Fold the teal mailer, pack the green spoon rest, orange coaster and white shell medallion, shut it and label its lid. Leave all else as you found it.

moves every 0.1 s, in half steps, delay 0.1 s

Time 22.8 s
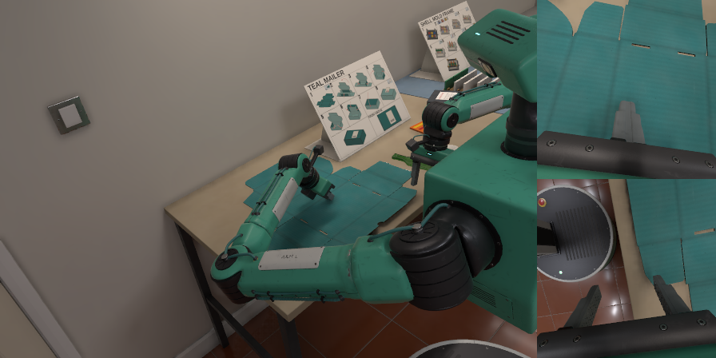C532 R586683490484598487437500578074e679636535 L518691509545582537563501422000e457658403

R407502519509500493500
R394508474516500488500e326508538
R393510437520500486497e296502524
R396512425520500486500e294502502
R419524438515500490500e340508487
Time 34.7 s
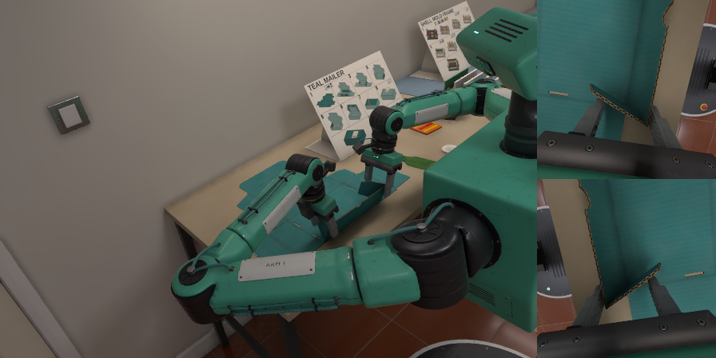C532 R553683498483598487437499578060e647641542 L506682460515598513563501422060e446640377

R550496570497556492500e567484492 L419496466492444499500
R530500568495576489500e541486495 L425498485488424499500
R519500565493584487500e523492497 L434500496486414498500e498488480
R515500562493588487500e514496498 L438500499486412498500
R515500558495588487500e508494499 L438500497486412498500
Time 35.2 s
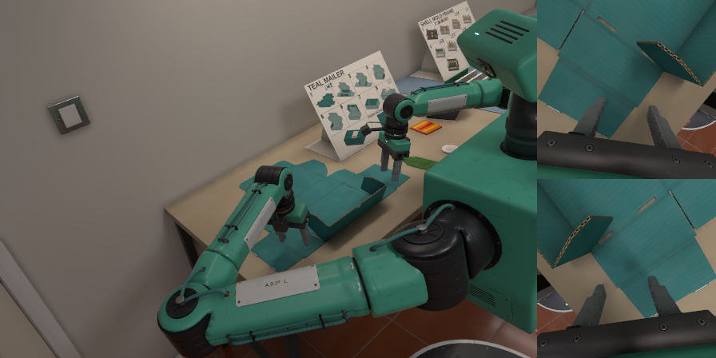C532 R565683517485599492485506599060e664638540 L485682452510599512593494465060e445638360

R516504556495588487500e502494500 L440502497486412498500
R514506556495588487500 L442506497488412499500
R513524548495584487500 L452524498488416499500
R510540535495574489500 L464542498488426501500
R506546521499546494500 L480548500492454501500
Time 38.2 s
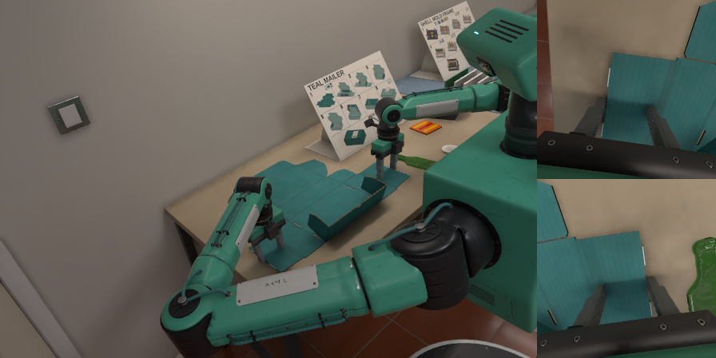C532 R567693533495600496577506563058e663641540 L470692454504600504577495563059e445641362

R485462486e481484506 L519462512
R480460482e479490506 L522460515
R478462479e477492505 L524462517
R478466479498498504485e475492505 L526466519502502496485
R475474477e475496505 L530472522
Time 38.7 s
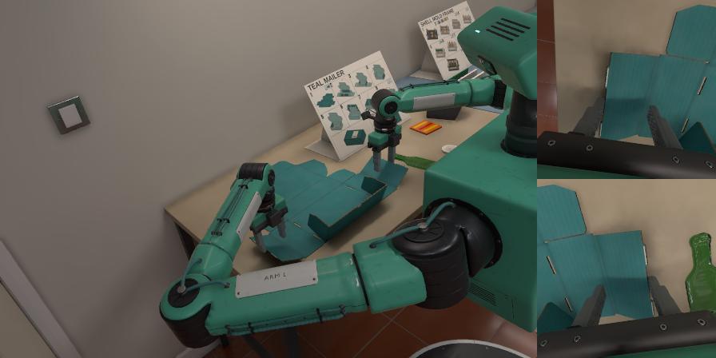C532 R565684531496600497578505563060e659637541 L472683456502600503577496563061e445637366

R471482474498500504478e473500505 L532482522502502496478
R478496479e475502503 L524498517
R486510484500500500486 L517510510502500498486
R493514491504500496500 L509514505498500504500
R498510496507500493500 L504510500493500509500
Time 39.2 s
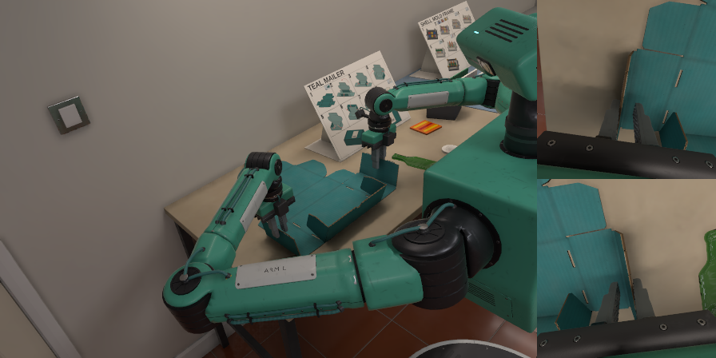C532 R559681527496600497578505563016e653636542 L478680460504600503578495563016e445637372

hold
R500508500502500498484 L502508498498500502484
R500500500 L500508498
hold
hold
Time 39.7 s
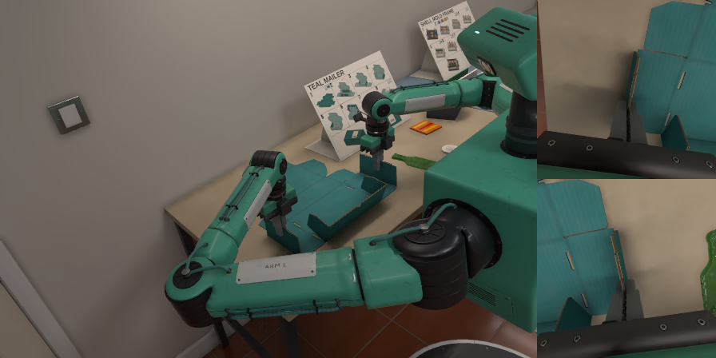C532 R559683526499600500577501563002e650637542 L478680461500600500577500563002e445637375

hold
R502498500500500498500
hold
hold
hold
R496478496 L506486501e499486508
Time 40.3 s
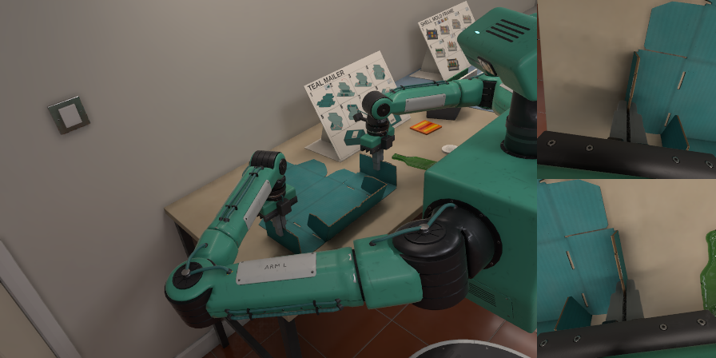C532 R559682526499600500577501563002e651637542 L478680461500600500577500564002e445637374

R493454491 L511462505
R482438482 L520442514
R473438473 L532436522
R462444465 L543442531
R456456461 L548454536
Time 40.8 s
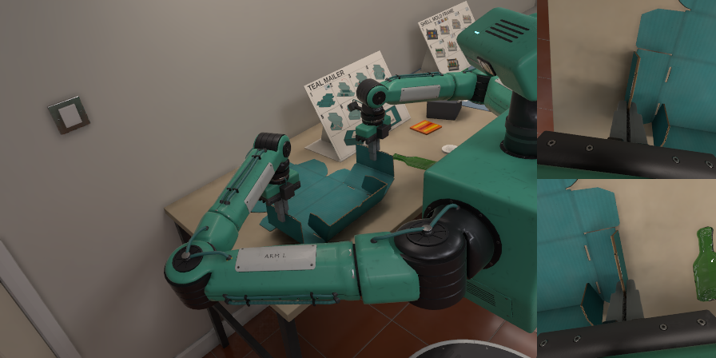C532 R555670523501600502577498563002e645632543 L482669464497600499577503564002e445631380

R451472458 L554470540
R449482458e442488497 L557484543e514480554
R452494460 L555500543
R462502467 L548512536
R476504479e476504497 L532520522e508496519
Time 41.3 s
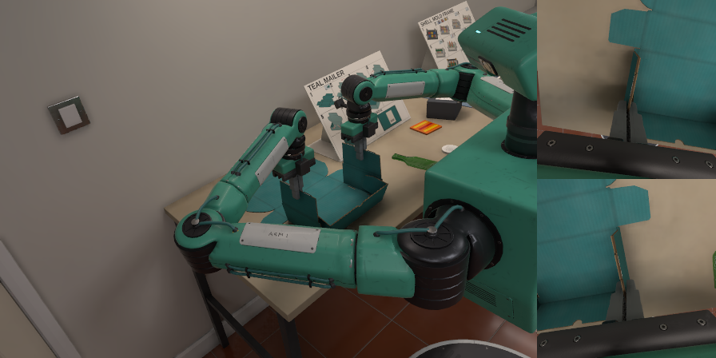C532 R543663513500600501577499563002e630627543 L494660473498600499577502564002e449624395

R495504493e496508500 L508522503
R524506519e532508504 L473522475
R550510540 L447528454
R563528550 L436544446
R557542545 L443556453
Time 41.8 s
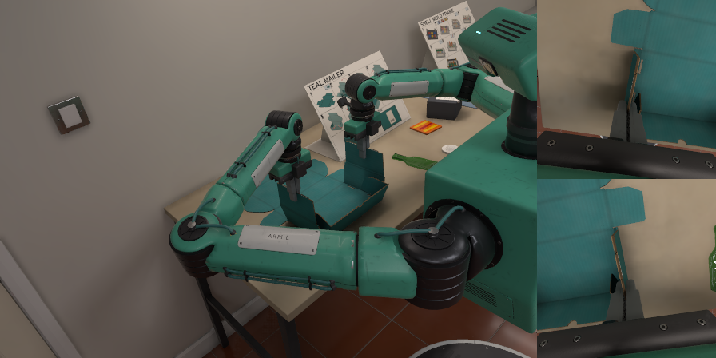C532 R548664517500600500577500564002e633628543 L489661469499600500577501564002e448623391

R535536528 L469542472
R513520510498500502540 L491520491502502498540
R500508498498500502540 L502506500500502498540
R498504496498500500540 L504502500500500498540
R500498498500500500540 L502498498502500498540
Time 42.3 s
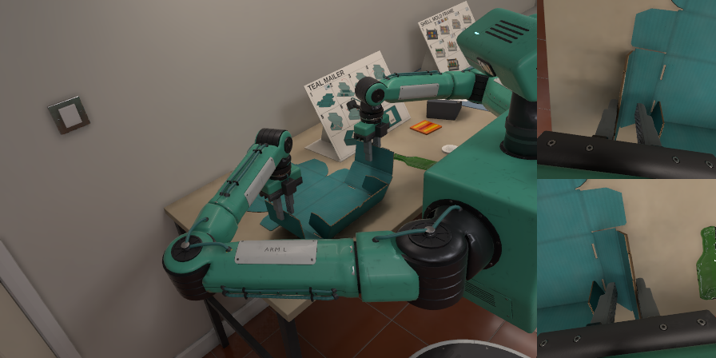C532 R554669523500600500577500564038e643631543 L483668465499600499578501563036e445627381

R502498498500500502539 L502496498502500498540
L502498498500500500522
hold
hold
R496498504 L495498505
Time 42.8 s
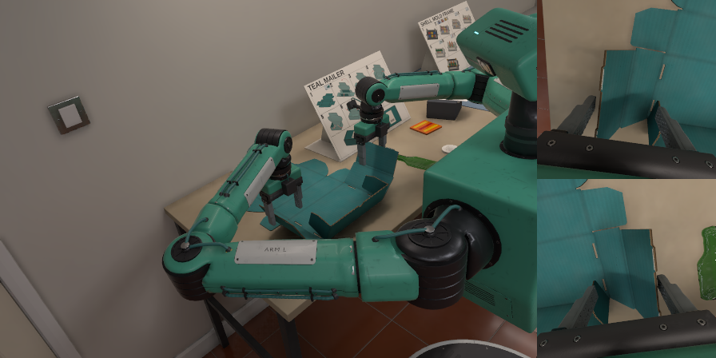C532 R554669523499600500577501564085e644631543 L483668465499600500577501563085e445627381

R470496537498500502500 L467496538502500496500
R441494574496500504500 L439494573505500495500
R425498592495502505500e446498498 L427500592505500495500
R428508586497500506500e444496497 L431510587504500496500
R449540554499500506500 L459540560504500498500
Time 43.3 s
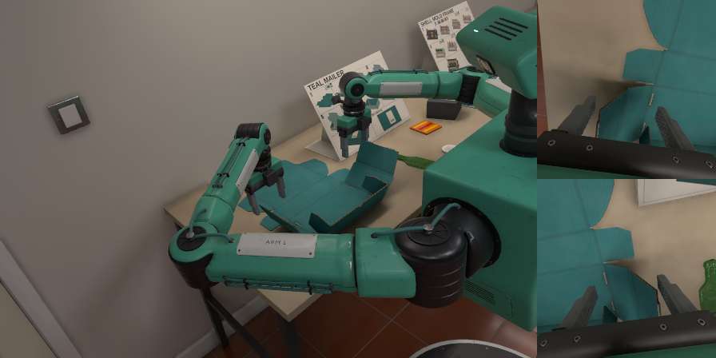C532 R541669538497600496577505563085e636631543 L470668480503600502577496563085e447627388

R469574523500500504475 L484574534504500498475e508534521
R484590502 L502592516
R491590495 L507590507
R495558495 L508558503
R498518498 L504518500
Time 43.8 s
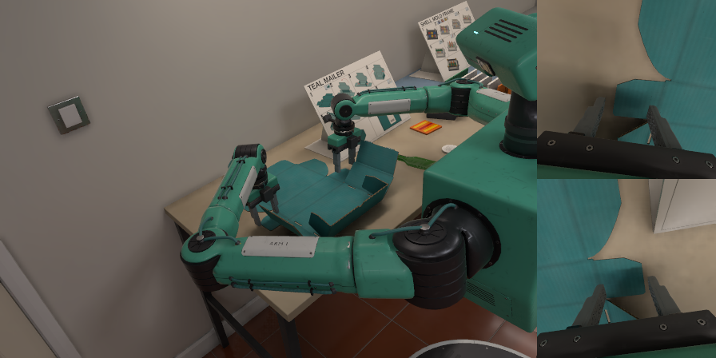C532 R534689543495600496577506563060e630639542 L467688488505600503577494563060e449635394

hold
hold
hold
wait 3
R502496498
hold
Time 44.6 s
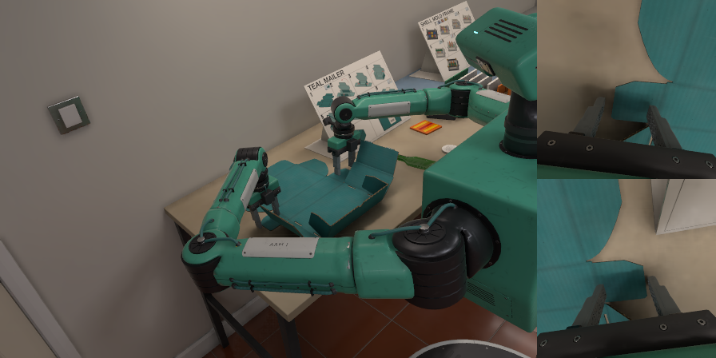C532 R534690543495600496577507563060e630640541 L467689488504600504577494563060e449637394

hold
R500498498
hold
R502500498 L500500500
R504512502 L502512502
R505524507 L505524505
R498518500 L513518510
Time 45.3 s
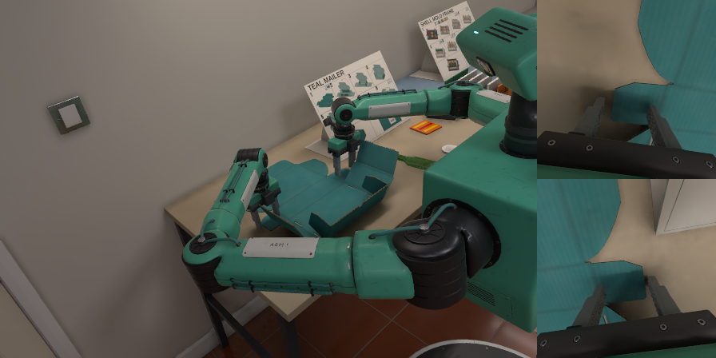C532 R535692543495600496577507563060e630641541 L468691488504600504577494563060e449637394

R489504491 L517504512
R487498486 L515500510
R491496491 L511498507
R493488493 L511492507
R493482491 L511484507
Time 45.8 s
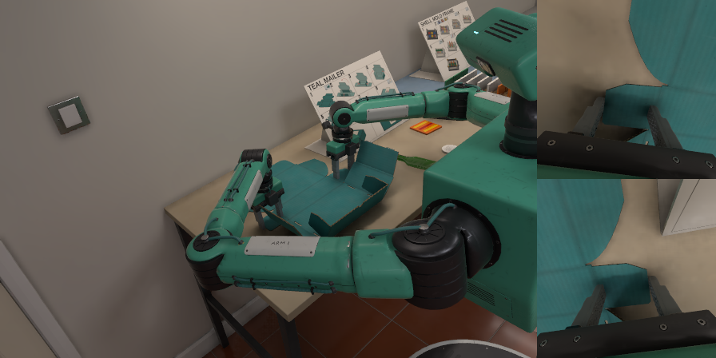C532 R533693542496600496578506563061e629642541 L469692490503600503577496564062e450638397

R491474489 L513472508
R489468487 L515466508
R486466484 L519466510
R484470484 L521470512
R486476484 L519474512e503486510
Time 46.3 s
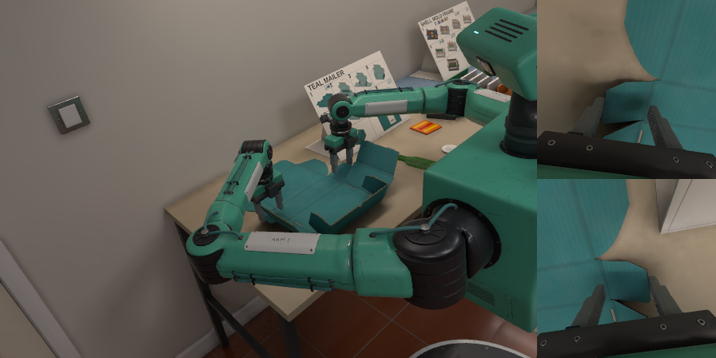C532 R532686541496600497578505563061e627639541 L471685491503600503577496564062e450636398

R489484487 L515484508
R504506498 L500506496
R517528510e518508502 L486526484
R519542512 L484542484
R511540507 L491542489
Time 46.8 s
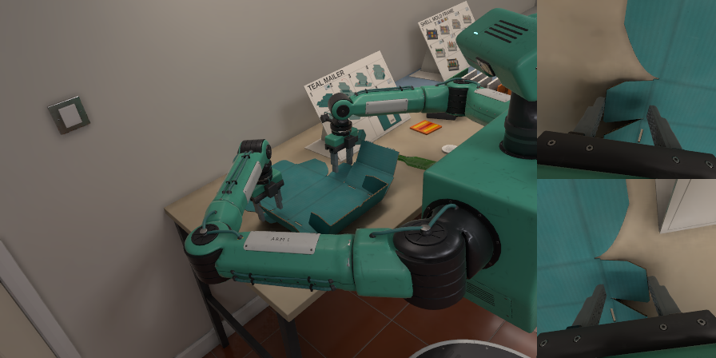C532 R533687542495600496577506563060e628638542 L470686490504600503577495563060e450635398

R498518496 L506518501
R487490486 L517490510
R484470484 L520470514
R480464480 L522462515
R475462475495500505500 L530460522505502495500
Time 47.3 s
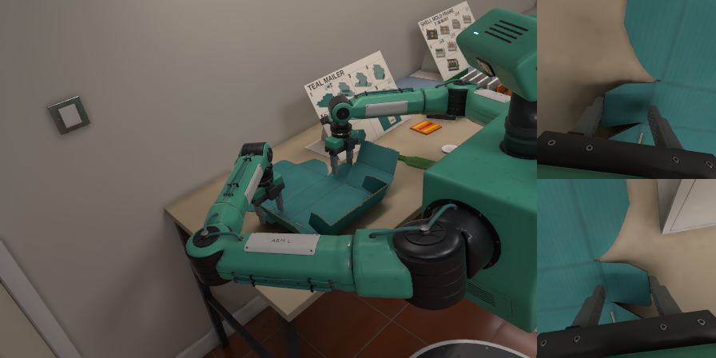C532 R532687541496600497577505563061e628639541 L471687491504600503577495564062e450636398

R469464470491500511500 L533464524509502489500
R467468470488500515500 L535470526512500485500
R469472472488500515491 L535472524512500485491e505496513
R471478472488500515500 L535478524512500485500e505502511
R471488474488500515491 L533488524512500485483
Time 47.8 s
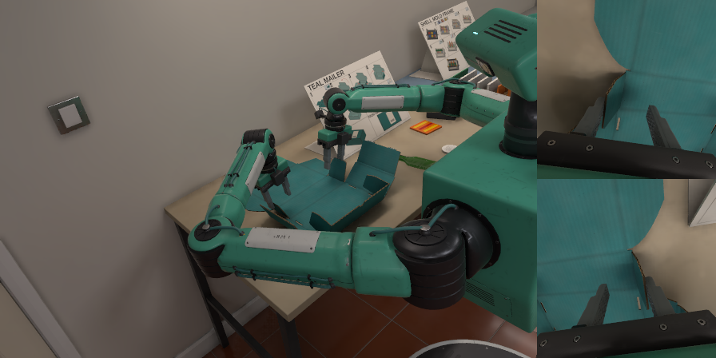C532 R524679534486598489576518562051e624638541 L479678498513599511577483562051e451634401

R471500474488500515500 L531502524514500485500
R471510474488500515490 L529510524514500485490
R471520474490500513500 L530520522510500487500
R473526475495500509500 L530528522507500493500
R476536479 L528536519504500496500
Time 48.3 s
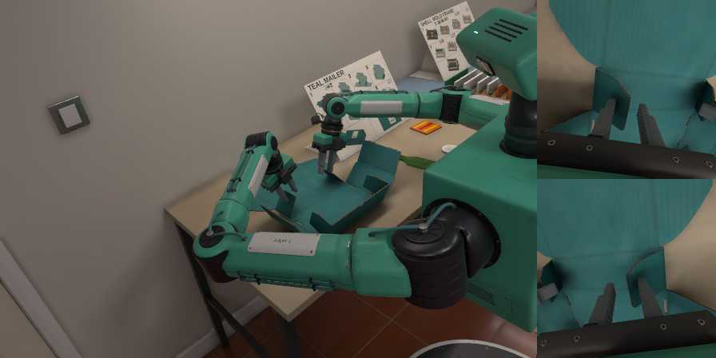C532 R516681528474594479573533560032e622643540 L487681504525595520573468560032e453640403

R482538484 L520538514
R491526491 L511524507
R500504496 L504504498
R511476505e505486505 L493476491
R520456514e513478508 L482456484
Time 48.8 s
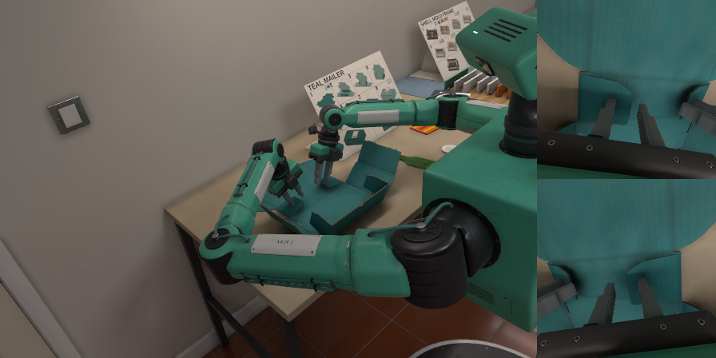C532 R513687525473594479573534559032e620647538 L490686507526594522573466559032e454644405

R530454522502500496500e515474508 L473454477495500505500
R535466526506500487503e503470506 L467466470487500509503
R546490536500496462500e472468499 L456488463463502508500
R551508542491494439500e435468488 L447508458439504505500
R534518532482492433500e402470476 L461518471432508496500e542472587
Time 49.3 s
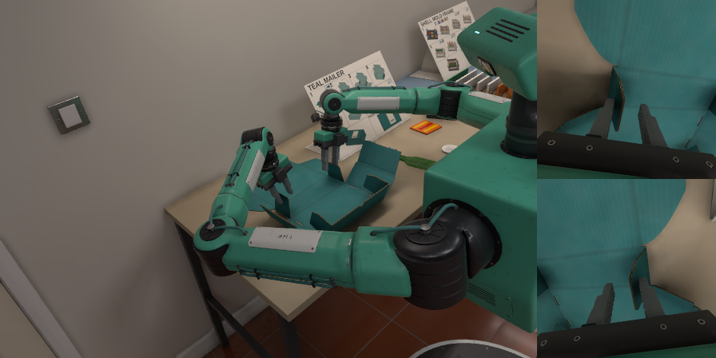C532 R522680533492597479577519561035e621640540 L481679499521598503575481563035e453637405

R513520514473492438500e383468464 L483520488433510486500e560472608
R502516504466494450500e382468456 L496516502442506477500e572474609
R498512504462496459491e383470446 L497512506453502470491e580488604
R498506502475500477500e417480456 L498506502472500479500e556498569
hold
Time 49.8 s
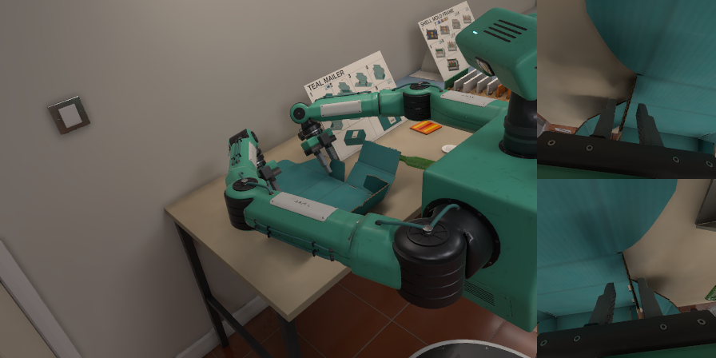C532 R525685537538580454577500563026e594631531 L476684498538580454577500563026e468630429

L502496496
R504498498500500500474 L504498498500500500474
R502500500 L502500500500500500500
hold
hold
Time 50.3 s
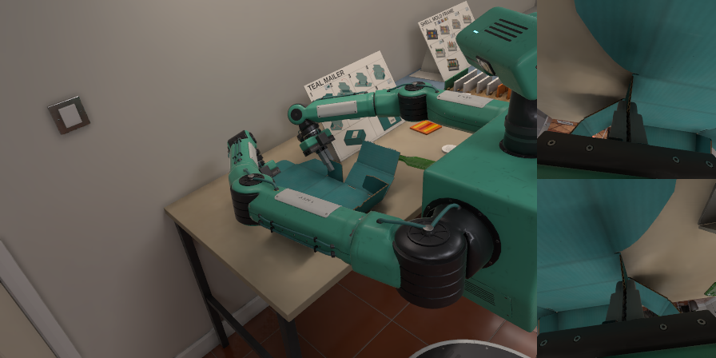C532 R524685537538579452578501563002e590630529 L477684498539579452577500563002e471630432

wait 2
R507494495517500512504 L503496492514502516504
R511488491533500524500 L508488487531502528500
R514486487541500531500 L510486483538500533500
R516488486539500531500e581466532 L510488481538500533500e448464426
R516490486539500531500e578466525 L510490483536502532500e460466433
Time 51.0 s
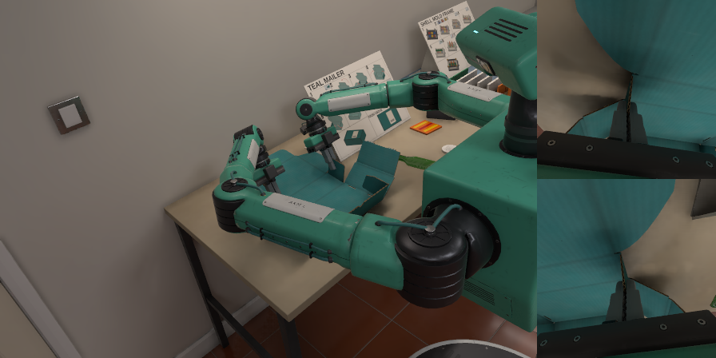C532 R526682535526591468577500563002e603625536 L478682496526591468577500563002e461625421

R516492486539500531500 L510492483536502532500e467472438
R516494486539500531500 L510494481536500532500e471478440
R516496486539500531500 L510496481538500533500e474482443
R516498486539502531500 L512498479538500533500e480484449
R518502484539502531500 L512502479536500532500
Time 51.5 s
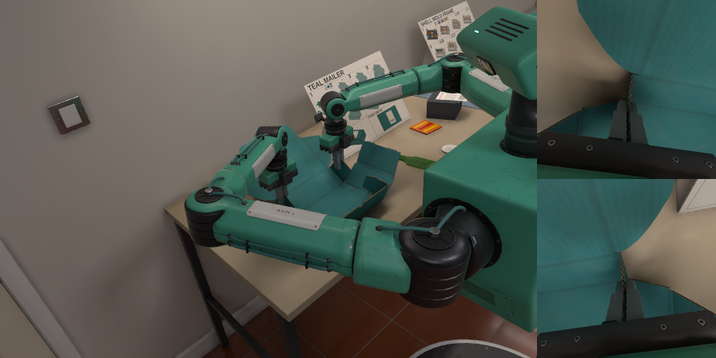C532 R529680531497600502577501564002e623617541 L481679492498600502577500563002e452617404

R518504484539502531500 L512504479536500532500
R518506484539502531500 L512506479534500532500
R518510484537502528500 L512510479534500532500
R516512484533502526500 L512512479531500530500
R516516484515502512500 L512516479513500514500
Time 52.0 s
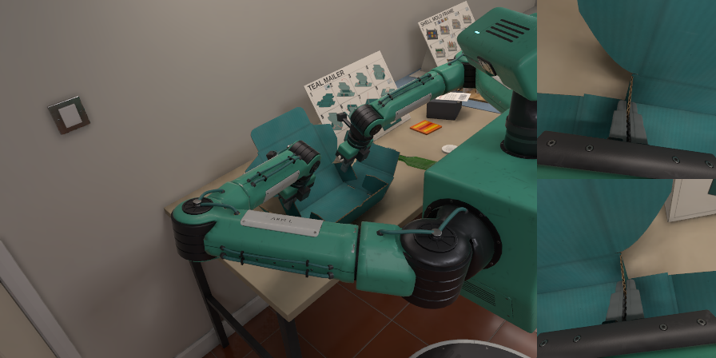C532 R533680527468588536577501564002e635616543 L485679488469588537577500563002e449616393

R516520486495500495500 L510522481494500497500e500500500
R516528484485500488500e498504500 L510530481483500490500e501500506
R516534484484502486500e492502499 L512536479481498488500
R516538486482502486504e492510499 L510538481479500488504
R514538487482502486500 L508538485479500488500
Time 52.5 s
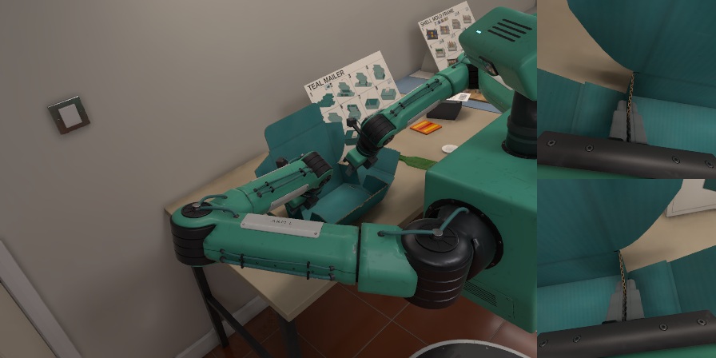C532 R536682523466585540577501564003e635617543 L488681484467585540577500563003e448617392

R509532495 L503532490
hold
R502520502494502497500
R500518504
hold
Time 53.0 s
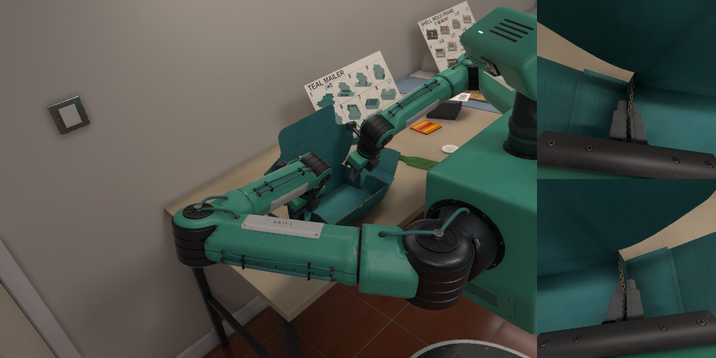C532 R538685521471589534577501564002e635618543 L490684482472589535578500563003e448618392

hold
hold
R502512502496502498524 L498512498496498498490
hold
hold
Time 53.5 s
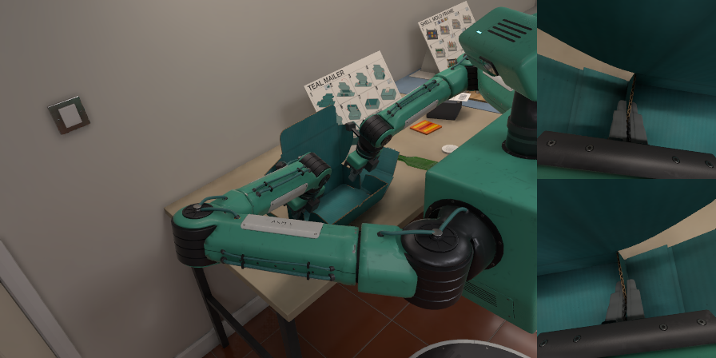C532 R538686521472590533577501564013e635619543 L490685482472590534578500563002e448618393

hold
R503486490507500505500
R507468479520498516500
R514468467529498524516
R525490463533500524500
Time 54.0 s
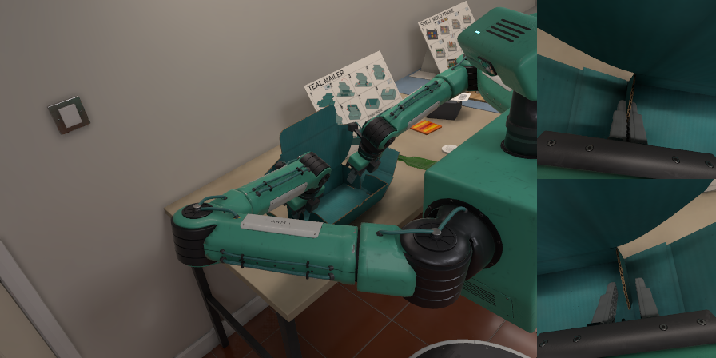C532 R538684520467586538577501564026e636618543 L490685482472590534578500563002e448618392

R519508474526500521500e492518499
R500516496513500512500
R486516516504500502496
R479514528
R478514534500500500488
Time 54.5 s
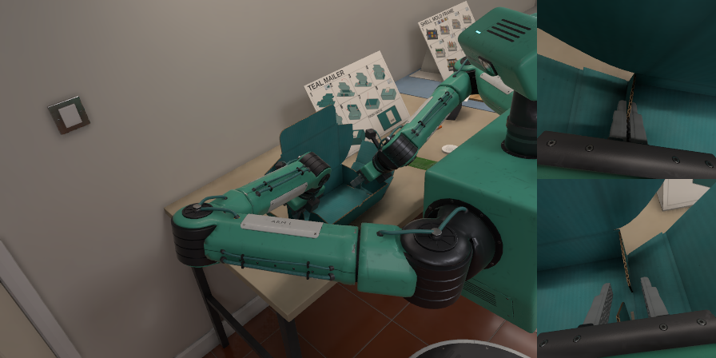C532 R540685516456573553577500564038e635622543 L490685482472590534578500563002e448618392

R478518536
R483518528500500500486
R492510515
hold
R500504502
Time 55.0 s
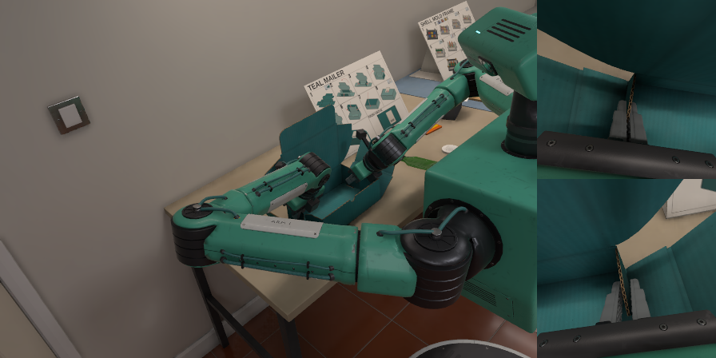C532 R536688523456573552577500564012e635623543 L489685482472590534577500563002e448618392

R500504502500500500488
hold
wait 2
L498508498
L498502498
L503474492494498497522
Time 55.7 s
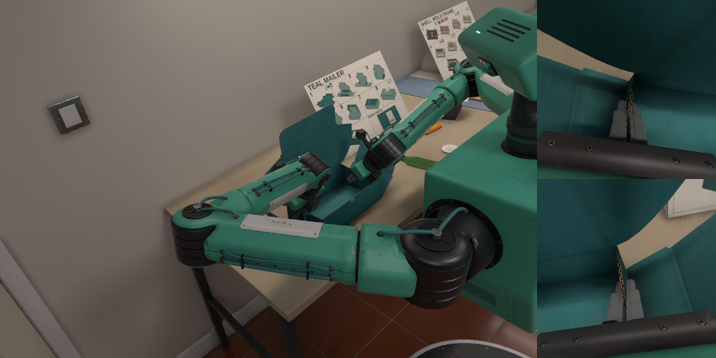C532 R535688523456573552577500564002e635623543 L489685482472590534578500563002e448618392

L512432481493498495500
L513400471487498488522e500446480
L502398466478500481500e501446474
L479406459478500481500e497458457
L452424446487500488500e490478430
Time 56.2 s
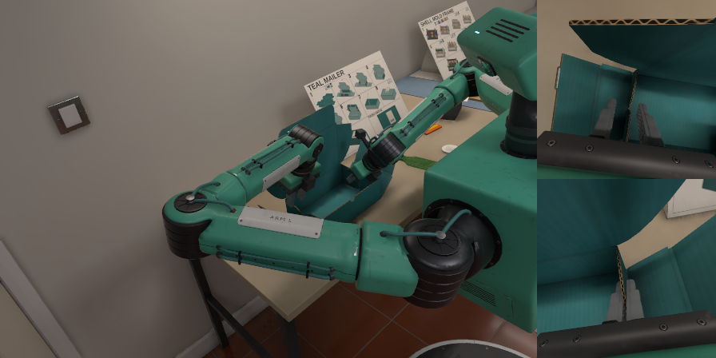C532 R535688523456574552577500564002e635623543 L490665476480595523577500563030e448608388

L433446434491500489500e486494410
L422472428490500483500e487512404
L420496430487500476504e490524410
L419516432483502470500e494532427
L438544448483502474506
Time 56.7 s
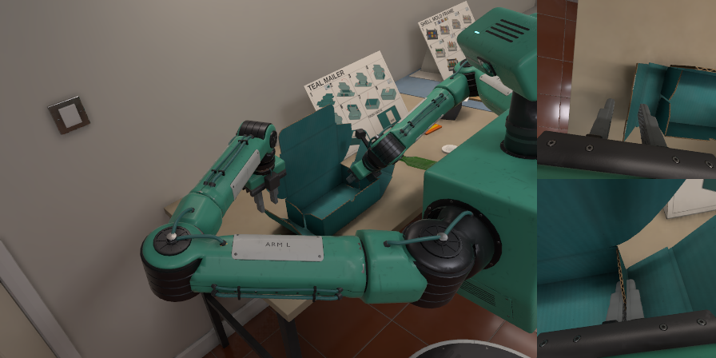C532 R535688523456574552577500564002e635623543 L471656458497599513577494563034e445608365

L471578474490500485500
L496578496
L504540500
hold
hold
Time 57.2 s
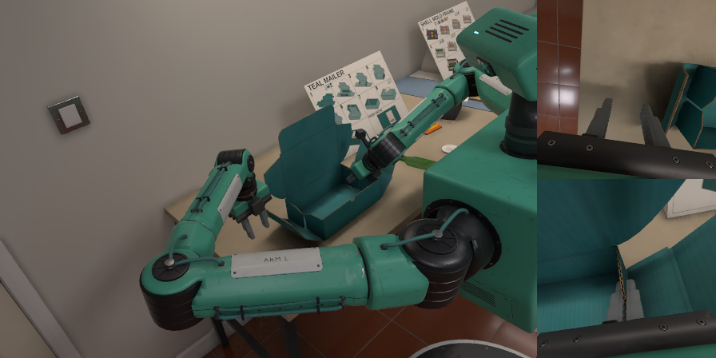C532 R535688523457574552577500564002e635623543 L465670453507600507577490563040e445616358

L502498500500500500500
L518504514507500491500
L548514540521500472500
L562520552533500462514e499532494
Re496500500 L557522547535500460500
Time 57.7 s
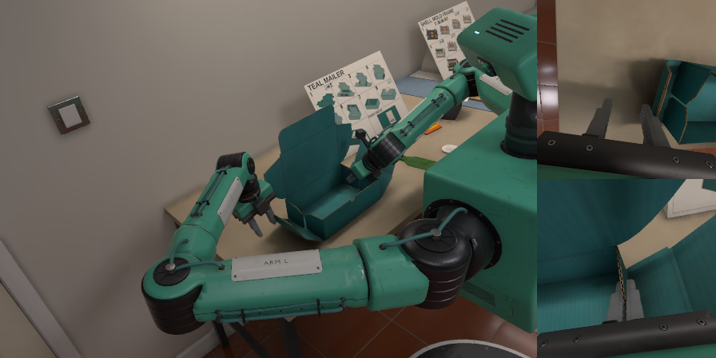C532 R535688523457574552577500564002e635623543 L471672459520597516574474561040e444619359

L552518540533500460517
L548510538533500462500
L544500535528500469500
L546496536519500476500
L546494536510500487500
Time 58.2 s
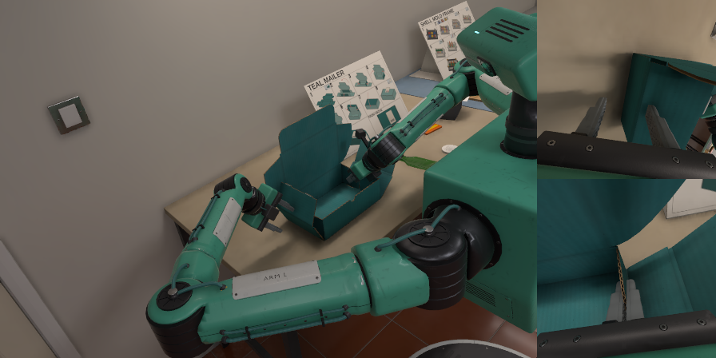C532 R535688523457574552577500564002e635623543 L483675469549577541560436549057e444628354

L544492533
L541492531495500505500
L533494526491500511500
L530500522490498519496
Re498504500 L526506519489494529500e501460557
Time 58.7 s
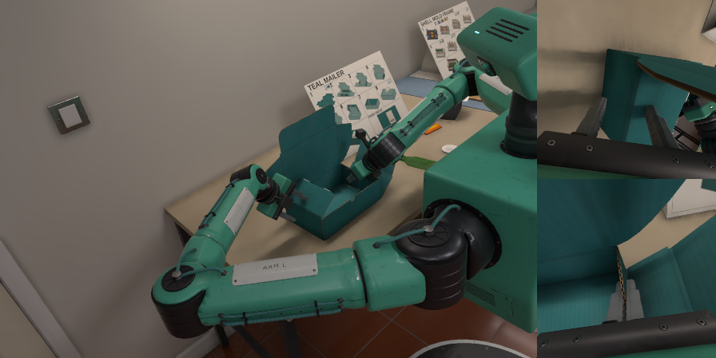C532 R536688524457574552577500564002e635623543 L493674477547578540560438550056e444629364

L522510515489490541493
L515514510492488547500
L508518503494488552500
L504522500496490554500
L502526500500492552500
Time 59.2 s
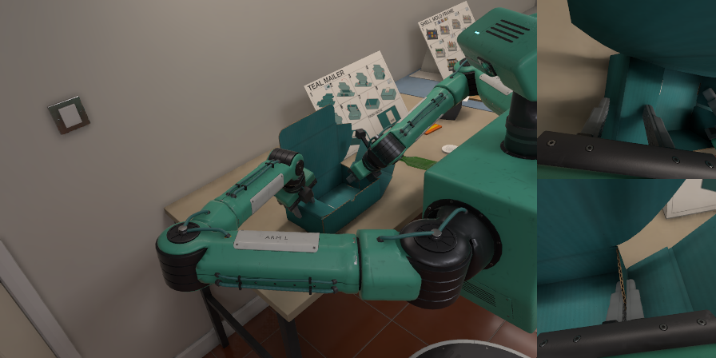C532 R536688524457574552577500564002e635622543 L497677480509593537574469560048e445617378

L500530500502492549500
L496532496503494545491
L493536491504498539500e516494550
L489530491503500527488e509500529
L487516488501500512500
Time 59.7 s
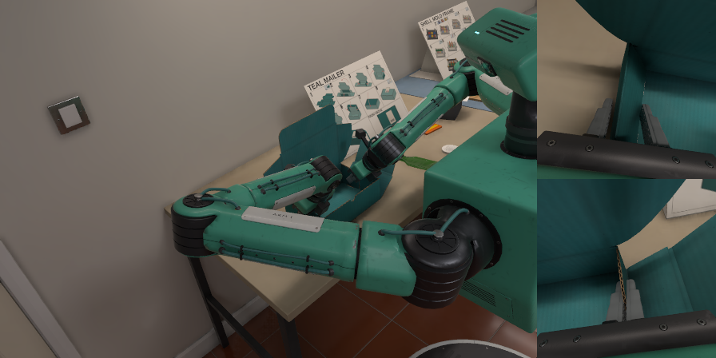C532 R536688524457574552577500564002e635622543 L496685479471587539577498563031e449613394

L487508488500500504490
L491506491498500502487
hold
hold
L498500496498500500492
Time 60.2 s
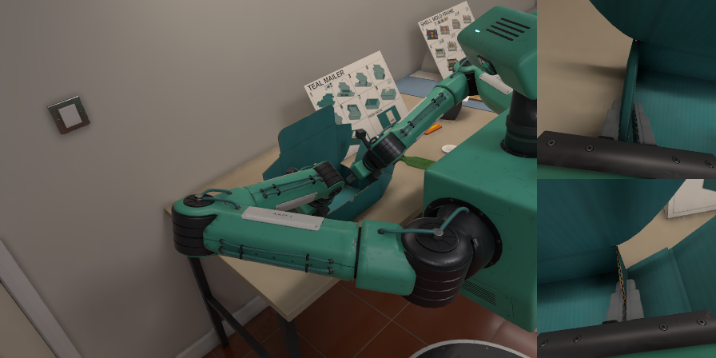C532 R535688523456574552577500564002e635622543 L494687478468586539577500563017e449614394

L498500496498500500492
L500500498498500500494
L502500498498500500494
L502500500498500500495
hold
